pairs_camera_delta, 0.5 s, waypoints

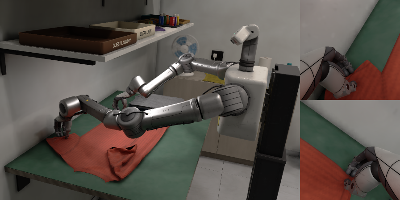R -191 75 1875, -6 94 33, -93 -17 33, 14, tips 17 41 131, 24 70 134, 6 73 134, -11 72 131. L -437 185 1515, -6 94 33, 60 30 -74, 22, tips 16 -37 132, 24 -75 134, 6 -76 134, -11 -74 131. Base. Camera 720, 6 -94 -33

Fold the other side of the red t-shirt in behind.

R: position x=+4 y=+3 z=-1 rotation rx=-0.4 ry=+0.1 rz=-0.9 grip=+5 thumb thumb_x=-2 thumb_y=-6 thumb_z=+2 index index_x=+0 index_y=-2 index_z=+0 middle middle_x=+0 middle_y=-2 middle_z=+1 ring ring_x=+0 ring_y=-5 ring_z=+0 | L: position x=+4 y=+3 z=-3 rotation rx=-0.3 ry=+0.1 rz=-0.3 grip=+1 thumb thumb_x=-1 thumb_y=+3 thumb_z=+1 index index_x=+0 index_y=+3 index_z=+1 middle middle_x=+0 middle_y=+2 middle_z=+1 ring ring_x=+0 ring_y=+5 ring_z=+0 | base forward=+0 left=+0 turn_left=+0.0
